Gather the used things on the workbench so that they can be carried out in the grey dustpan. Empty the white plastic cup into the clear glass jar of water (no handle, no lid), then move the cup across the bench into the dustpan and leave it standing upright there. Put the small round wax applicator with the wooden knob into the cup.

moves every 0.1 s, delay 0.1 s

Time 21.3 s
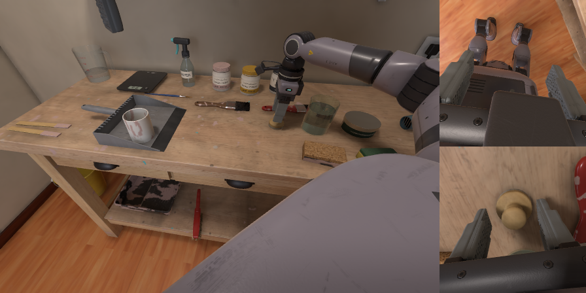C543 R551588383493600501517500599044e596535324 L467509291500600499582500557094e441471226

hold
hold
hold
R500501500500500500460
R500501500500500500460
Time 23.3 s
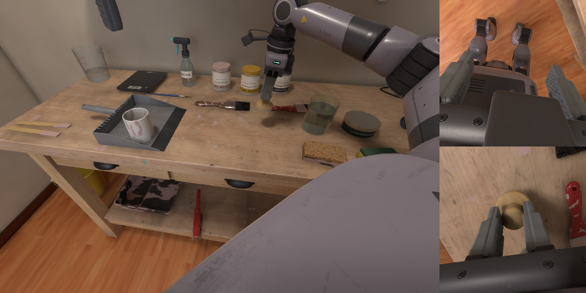C543 R533567381489599503523500597028e587529329 L467508291500600499582500557094e441471226

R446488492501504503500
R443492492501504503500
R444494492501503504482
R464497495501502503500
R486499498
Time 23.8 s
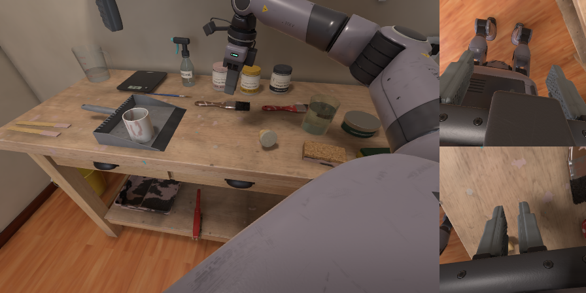C543 R507562378484599506529499596018e572526334 L467508291500600499582500557094e442471226

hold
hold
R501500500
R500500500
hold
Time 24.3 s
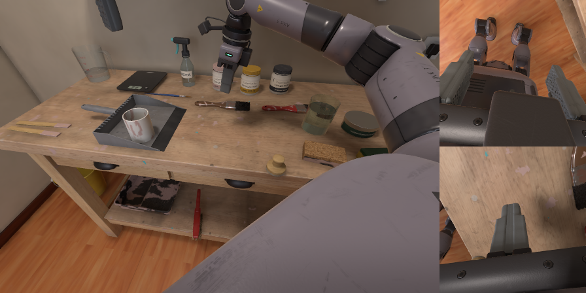C543 R506562378484599506529499596000e572526334 L467508291500600499582500557094e441471226

hold
R507501491500499499540
R515501480500498499540
R524501467499498499540
R530502459499497498540
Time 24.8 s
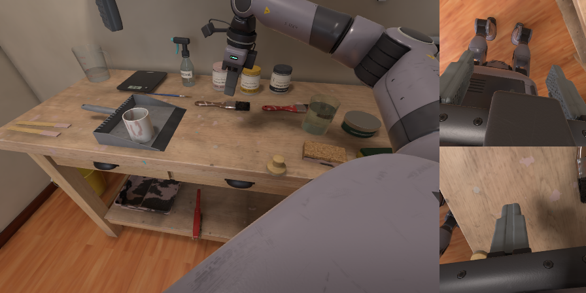C543 R511563370485599505527499596005e579527332 L467508291500600499582500557094e441471226

R534503454499496497540
R534504453499496497522
R534506453498496498500
R534508454498496498500
R533510455498497497500
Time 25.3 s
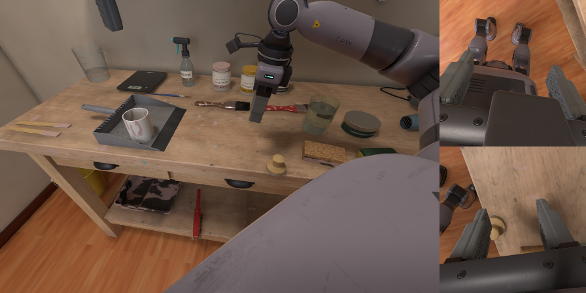C543 R529566346489599503520499598058e600531320 L467508291500600499582500557094e441471226

R530512459498497497500
R522510469
R515507480
R507504491
hold
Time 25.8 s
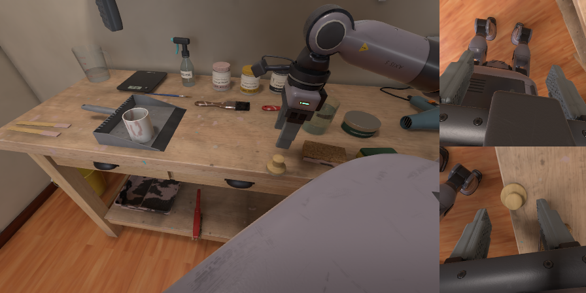C543 R539570332491600502518500598058e610534311 L467508291500600499582500557094e441471226

R500500500
hold
R500501500
R500507500
R501514500
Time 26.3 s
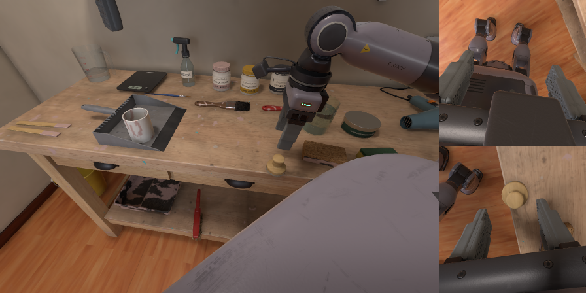C543 R539571332491600501518500598058e610534311 L467508291500600499582500557094e441471226

R501524500
R501531501500499500500
R501533501
R501527500
R500519500
